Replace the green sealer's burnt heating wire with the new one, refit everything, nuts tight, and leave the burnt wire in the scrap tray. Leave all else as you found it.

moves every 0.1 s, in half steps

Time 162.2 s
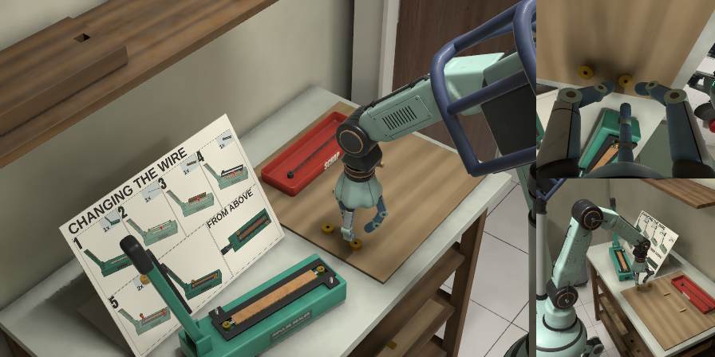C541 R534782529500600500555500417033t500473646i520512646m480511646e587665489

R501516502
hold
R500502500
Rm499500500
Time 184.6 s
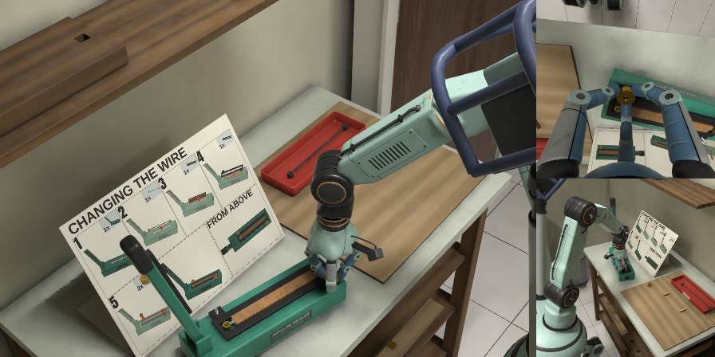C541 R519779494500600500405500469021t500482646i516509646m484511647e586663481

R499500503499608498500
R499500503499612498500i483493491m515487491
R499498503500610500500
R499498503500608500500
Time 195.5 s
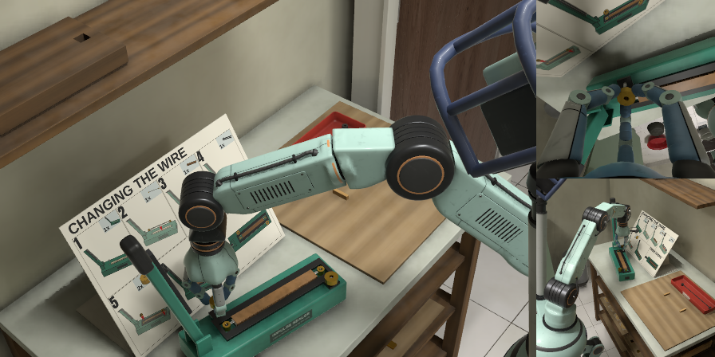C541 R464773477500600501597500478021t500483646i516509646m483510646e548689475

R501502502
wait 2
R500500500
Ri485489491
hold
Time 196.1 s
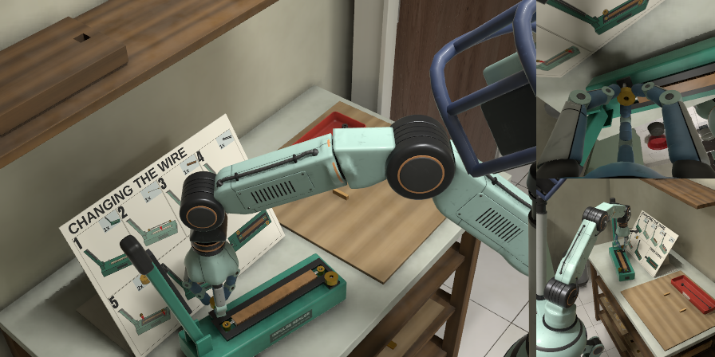C541 R465773477500600500597500478021t500483646i516509646m483510646e548689475

hold
R497508502
R495516503
R495518503
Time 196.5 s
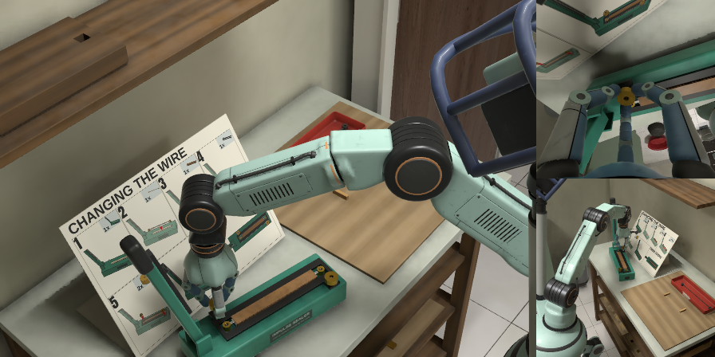C541 R464776478500600500597500478021t500483646i516509646m483510646e548690475

R498516501
R500514500
R500514500
hold
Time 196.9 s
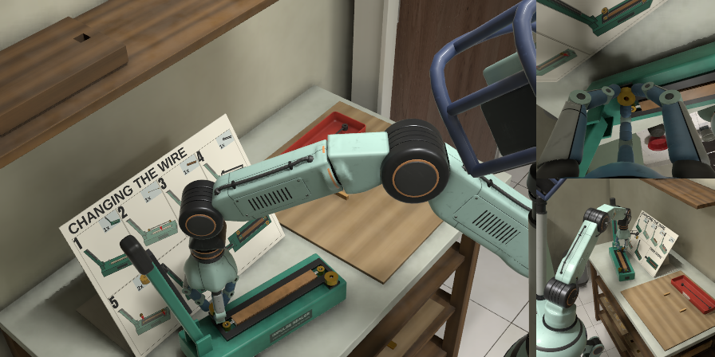C541 R464778477500600500597500478021t500483646i516509646m483510646e547691475

hold
R499502503500534500500
R499502503500570500500
R499500503500594500500
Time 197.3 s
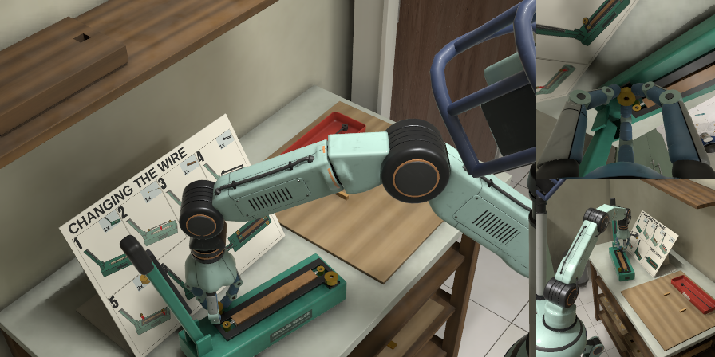C541 R464778478500600500589500454021t500483646i516509646m483511646e547691475

R498500501500604500500
R498500501500610500500
R498500501499610498500i484491491m515488491
R498500501499612498500
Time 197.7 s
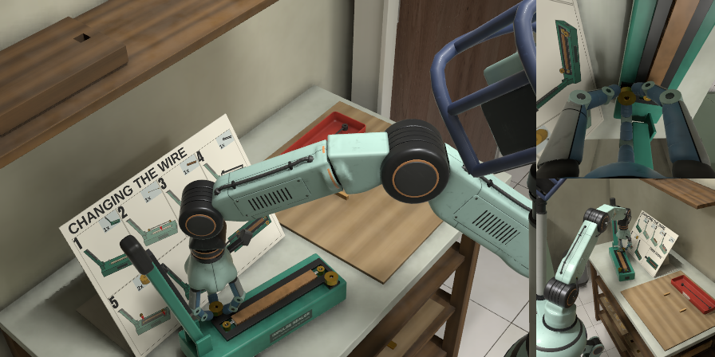C541 R464778478501600500519500402021t500483646i517508646m484511646e547691475

R498500501500612500500
R498500501500610500500
R498500501499612498500i482492491
R498500501497610499500
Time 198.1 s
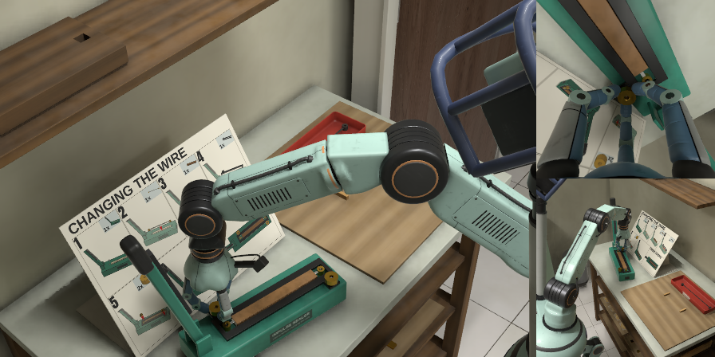C541 R464778478501600500441501419021t500483646i518508646m484510646e546691475

R498498501498612501500
R497498502500612500500
R496498501500612500500
R496498501500610500500
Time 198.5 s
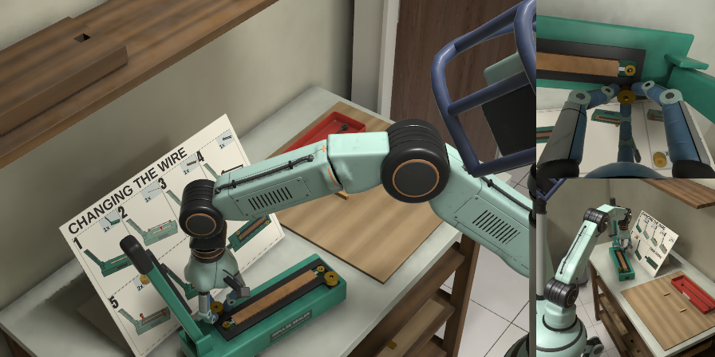C541 R464778477501600500400501490021t500482647i517508646m484509646e547691475

R497498502500610500500i481493491m513490492
R497498502498598501500
R497498502498584501500
R498498504500550500500
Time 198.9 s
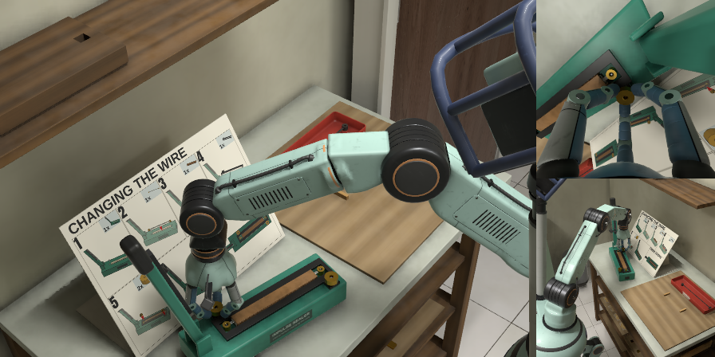C541 R464778477500600499415501553021t500482647i516508646m483508646e547691476

hold
R498498504501504502500
Ri484493491m515492492
hold
Rt500511496i488494494m511494495
Rt500504498i496498498m504498498
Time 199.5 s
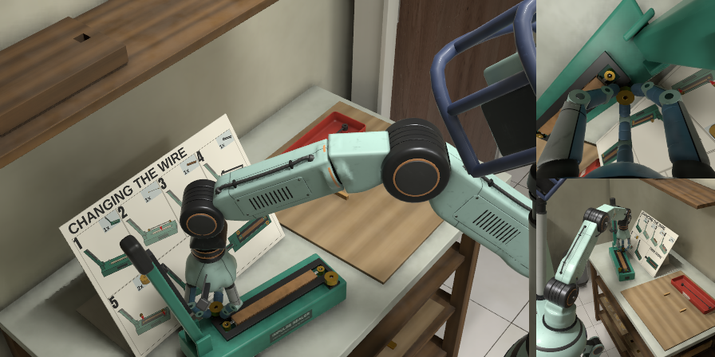C541 R464778477500600499417500556021t500481647i516508646m483508646e547691475

R498498504500496500500t500499500i501501500m499500500
R498498504500472500500t500497500i502502500m497502500
R499498503501442502500t500496500i503503500m496503500
R498498501501416502500i503502500m497502500
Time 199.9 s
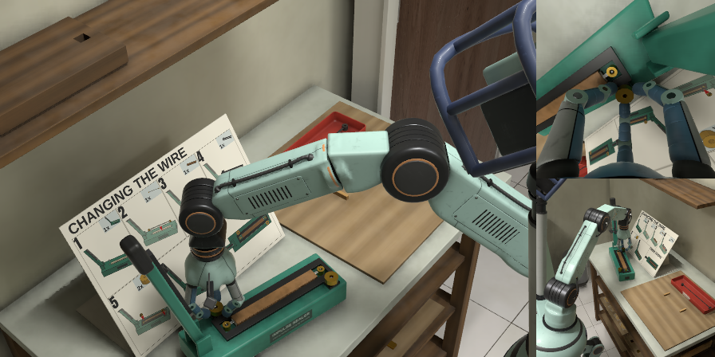C541 R464778478500600499407500537028t500477647i519510646m481509646e547691476

R500498500500398500500t500499499
R500502500500392500500t500499499i501501500m500501500
R500502500501390502500i501501500m500501500
R500500500503390501500
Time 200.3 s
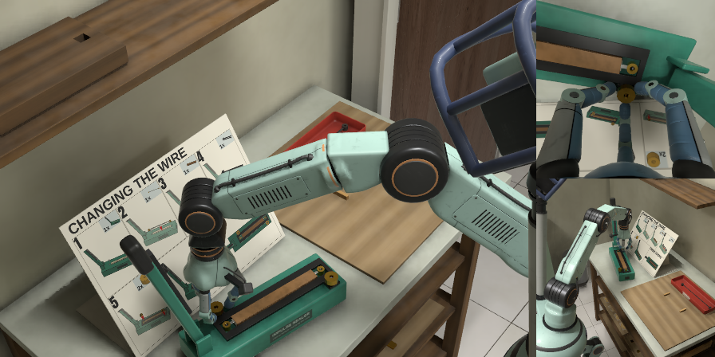C541 R464778478500600499405500470032t500476646i521511646m479511646e547691476

R499498498503388501500
R499500498500390500500m500501500
R500500500500390500500
R501500502500390500500
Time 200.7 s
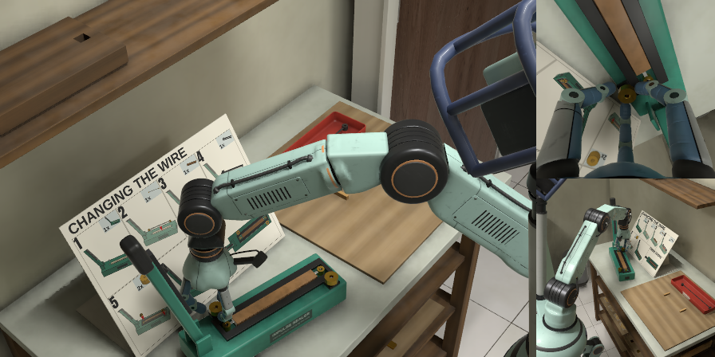C541 R464778478501600500468500405033t500475646i521512646m479512646e546691475

R502500499501392502500
R502500499501390502500
R500500500503390501500
R500500500503390501500
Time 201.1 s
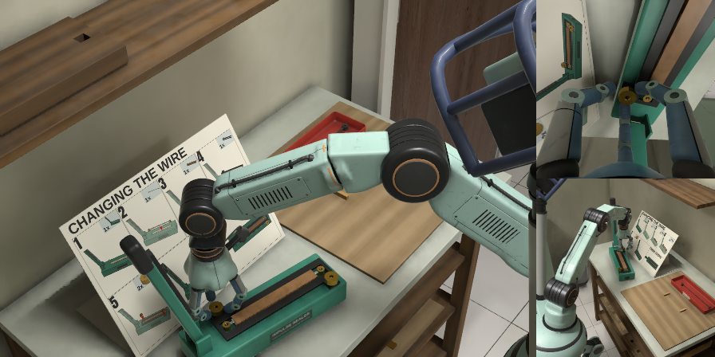C541 R464778478500600501548500412032t500475646i521512646m480510646e547691475

R499500498500392500500m499502501
R500500500500408500500
R500500500500428500500
R500500500501458502500
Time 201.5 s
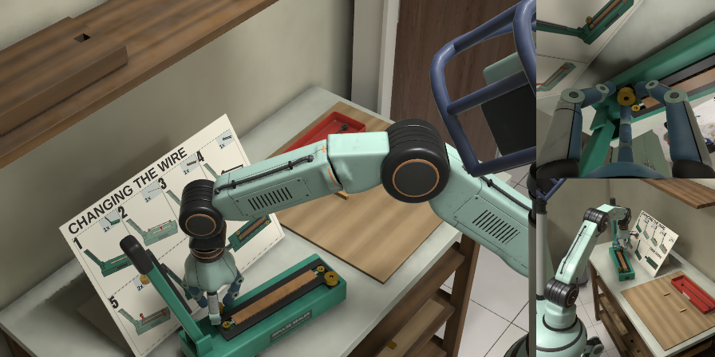C541 R464778478500600501593500464033t500475646i521512646m479512647e547691475

hold
hold
R500500500
hold
R502500499t500504500i496498500m505497500
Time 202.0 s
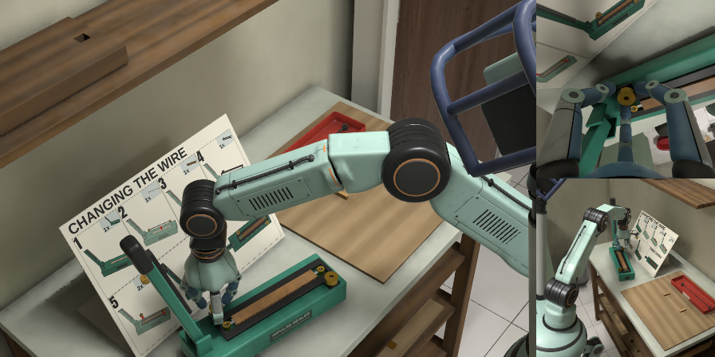C541 R464778478500600501595501469033t500475646i521512646m479512647e547690475

R503502498
R503502498t500504500i496498500m505497499
Rt500504500i496498500m501500499
R501500502499516498500t500504500i496498500
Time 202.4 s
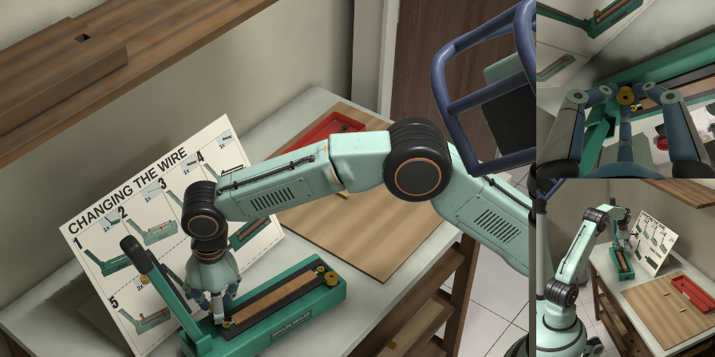C541 R464778477500600501595501468024t500480647i517510647m482510647e547690475

R501500502499544498500t500502499i497498498m505498498
R502500499500572500500t500505497i492496496m511494496
R502500499500596500500t500509496i489494494m515490493
R500500500499604498500t500511495i487495493m514490492
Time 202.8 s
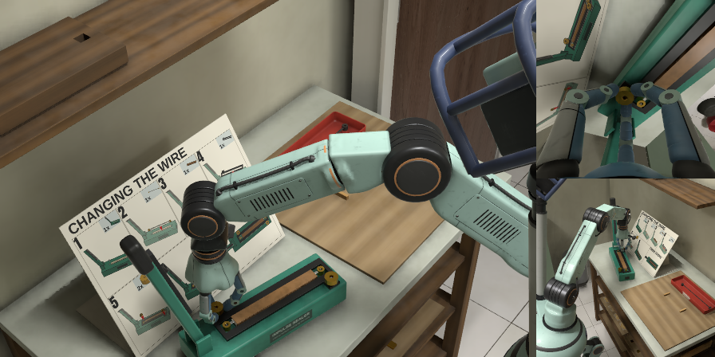C541 R464778477500600501568501427021t500480646i516508646m484510646e547690475

R498500501499608498500t500512495i486495493m515489492
R500500500500610500500t500512494i485494492m515488491
R500498500500612500500
R501498502499608498500
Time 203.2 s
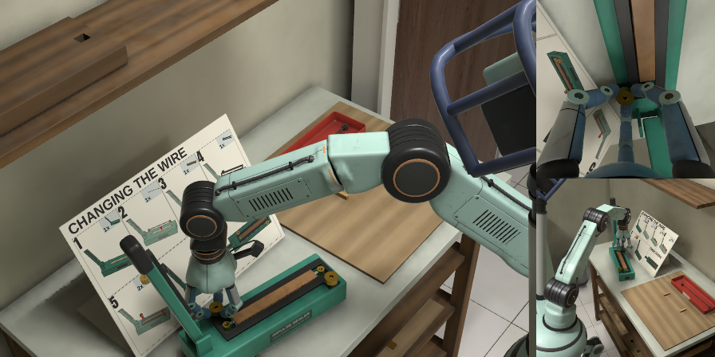C541 R464778477501600500483500402021t500482646i515508646m484510646e547691475

R499500503499608498500
R501498502500612500500
R501498502500610500500
R501500502500610500500
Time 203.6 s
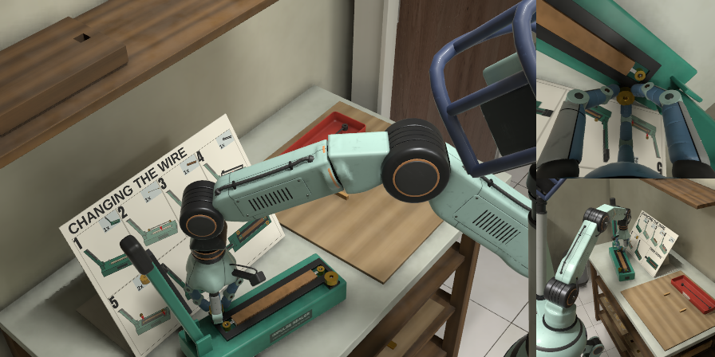C541 R464779477501600500416500446021t500482646i516509646m484510646e547691475

R501498502499612498500
R501498502497612499500
R501498502498610501500t500510495i484494492m515487491
R501498502500602500500
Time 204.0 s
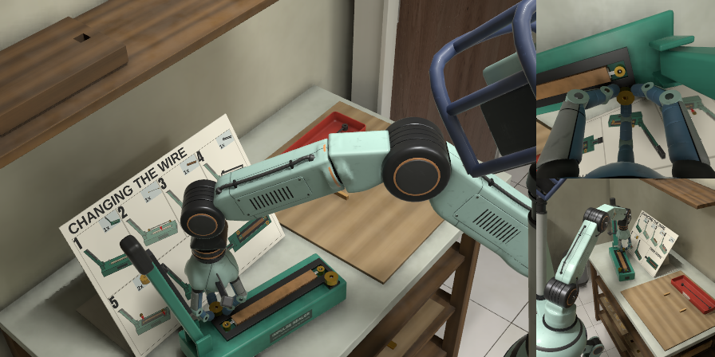C541 R464778477500600499403500525021t500482646i516509646m484510646e547690475

R501498502499586498500
R502498503499558498500
R504498502500526500500
hold
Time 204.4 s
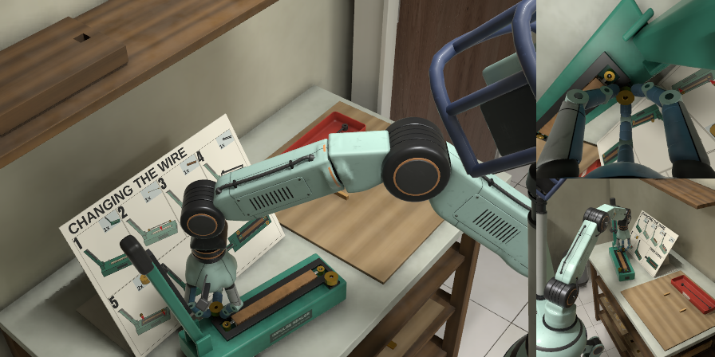C541 R464779477500600499418500557021t500481646i516509646m484510646e547690475

Rt500511495m514487491
hold
Rt500506498i492497496m507493496
Rt500500499i500499500m501500500
R503496501500484500500t500498500i502501500m498501500
R501496502500456500500t500496500i502502500m497502500
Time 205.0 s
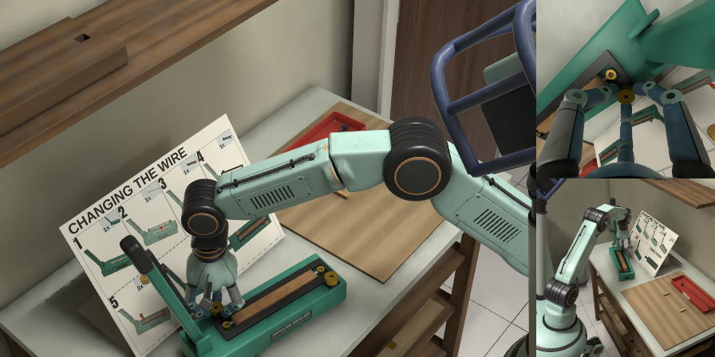C541 R464778477499600499415500553024t500480646i518510647m483511647e547690475

R500498500500428500500t500497500
R500500500502404499500t500499500m498501500
R500502500502394499500
R500502500500390500500
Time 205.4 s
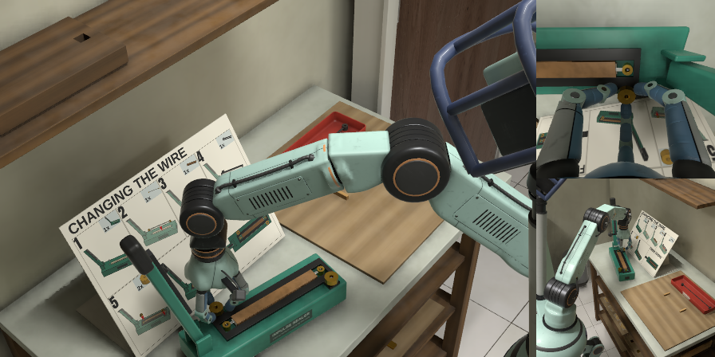C541 R464778477501600500401501490029t500478646i519511646m481512646e547691475

R500500500500390500500
R500498500501390502500i501500500m499500500
R500500500501392502500t500499500
R500500500500390500500i501501500
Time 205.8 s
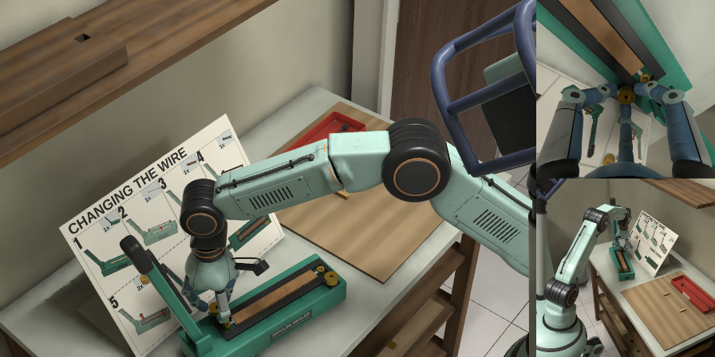C541 R464778477501600500449500414030t500477646i520511646m480512647e547690475

R500500500500390500500t500499501i501501500m499500500
R500500500501390502500t500499501i501501500
R500500500501390502500
R500500500501388502500t500499500
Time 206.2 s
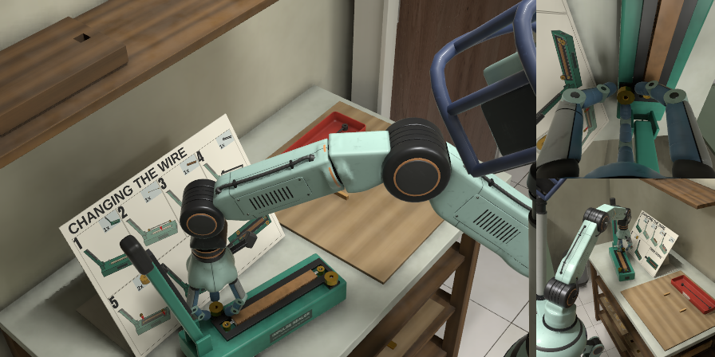C541 R464778478500600500528500404032t500476647i521512646m479511646e547690475

R500500500503390501500
R501500497502390499500
R501500497500400500500
R500500500500416500500
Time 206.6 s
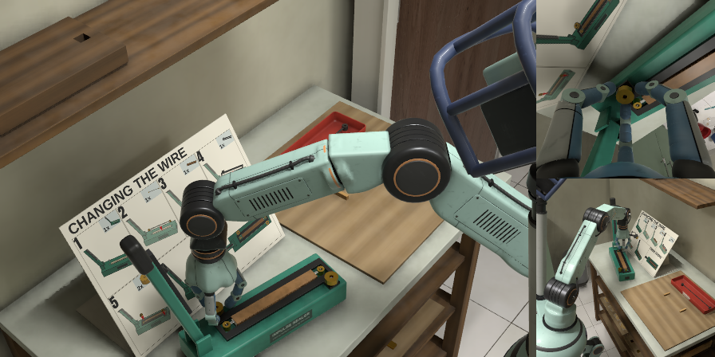C541 R464778477500600501583500445032t500475647i521512646m479512646e547690475

R501500502501440502500
R500502500501474502500
R500500500500494500500
hold
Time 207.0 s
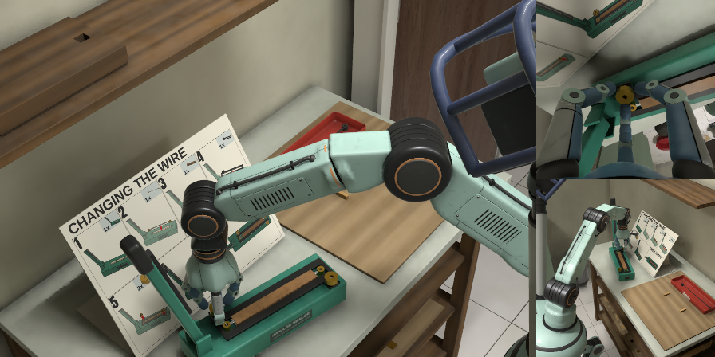C541 R464778477500600501595500469032t500475647i521512646m479512646e547690475

hold
hold
hold
R500502500
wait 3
Rt500505500i496498500m504498500
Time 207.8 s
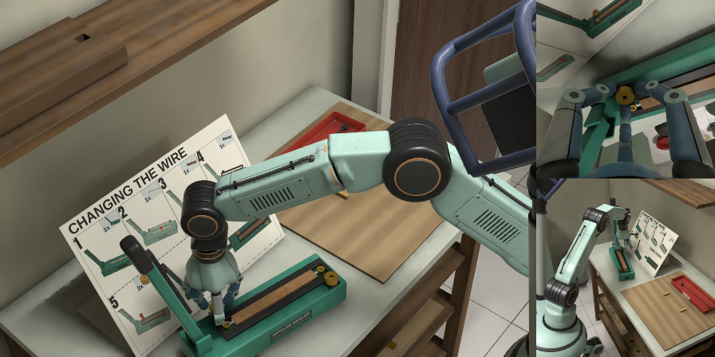C541 R464778477500600501595500469032t500475647i521512646m479512646e547690475

R498502501
Rt500505500i496498500m504498500
R500502500500506500500t500501500i496497500m500500501
R500500500500530500500t500499500i496497500m499500500
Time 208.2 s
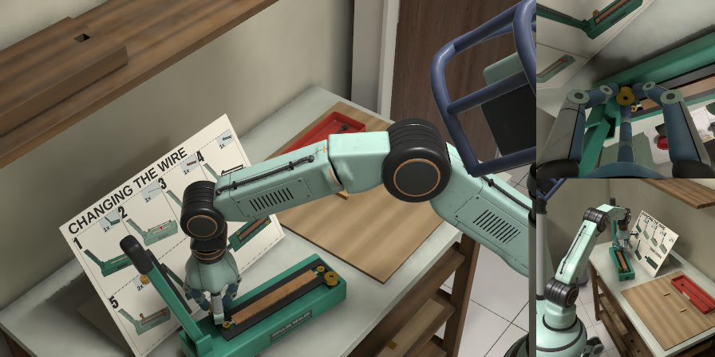C541 R464778477500600501595500469025t500480647i517510647m482511647e547690475

R500500500500558500500t500504499i497498499m505497498
R500502500500584500500t500508497i492496495m510494495
R500502500499600498500t500511496i487494493m514491493
R500500500499608498500t500511495i485493492m515490492
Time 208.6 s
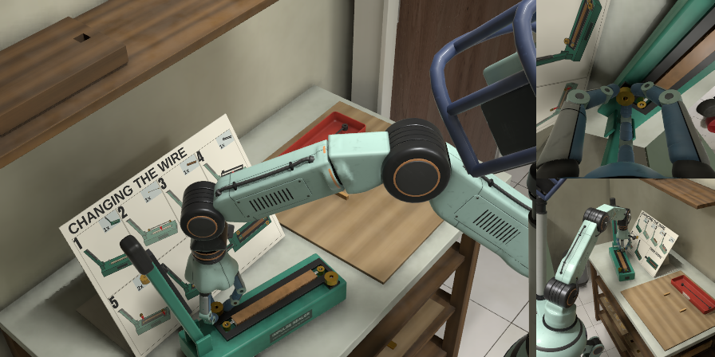C541 R464779477501600501561500421021t500482646i516508646m483511646e547691475

R500500500500612500500t500512494i484492491m516489491
R500500500500610500500
R500498500500608500500
R500498500499610498500
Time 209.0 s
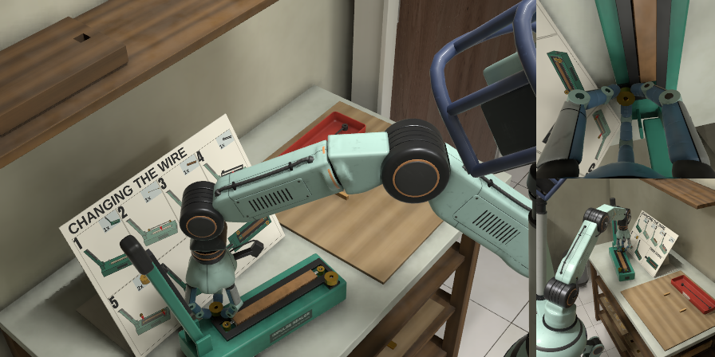C541 R464779477501600501483501401021t500482646i516508646m484511646e547691475

R498500501497612499500
R498500501498612501500
R500498500500610500500i484493492m514489492
R500498500499612498500
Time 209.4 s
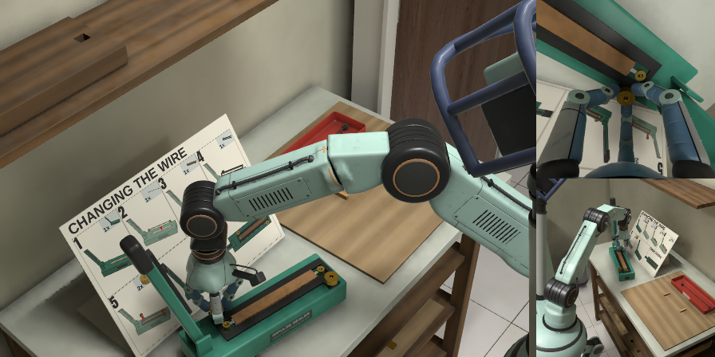C541 R464779477501600500416500446021t500482646i516508646m484511646e547691475

R499500503499610498500
R499500503500610500500
R501498502500608500500i483494491
R501498502500592500500
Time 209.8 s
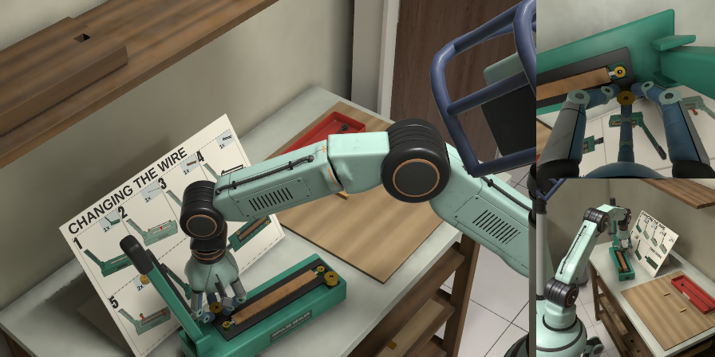C541 R464779477500600500401500516021t500482646i517508646m485511646e547691475

R499500503500572500500
R501498502500540500500
R501498502500514500500
hold
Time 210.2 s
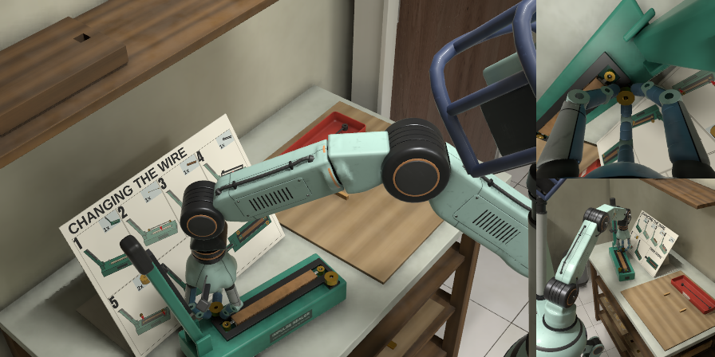C541 R464779477500600500418500557021t500482646i516508646m484510646e547691475

hold
Rt500506497i491497496m507494496
R501496502500496500500t500499500i499500500m501500500
R501496502500470500500t500498500i502501500m498501500
R501496502500440500500t500496500i503502500m496502500
